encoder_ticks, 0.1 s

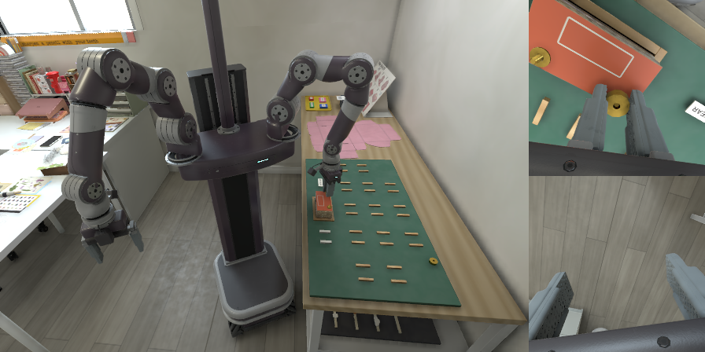R joints 38 15 33 100 0 33 -38, 341 -411 1034, 0 0 -100, 0 100 0, 94. L joints 53 28 51 119 0 -18 33, 175 337 877, 0 0 -100, -100 8 0, 23. Torso joints 809. Base. Camera 931 -165 1621, -77 23 -59, 33 94 -5
2484,2220,2419,3181,2048,2421,1612,94,2646,2369,2623,3403,2045,1845,2424,23,809,0,0,2048

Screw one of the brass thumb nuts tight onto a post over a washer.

2484,2220,2419,3180,2047,2421,1612,94,2638,2371,2622,3402,2057,1844,2108,20,809,0,0,2048
